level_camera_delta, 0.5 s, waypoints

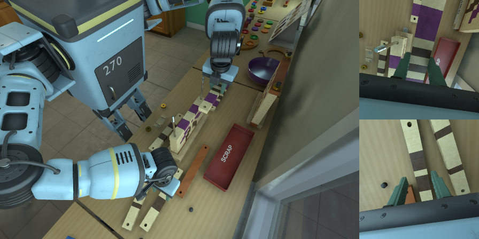R -80 652 133, -11 98 -17, -85 0 52, 48. L 141 459 481, 11 98 18, 85 0 -52, 35. Base. Camera 733, -2 81 58, 100 2 0

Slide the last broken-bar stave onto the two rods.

R500500500 L426449470500499500490 B500500500
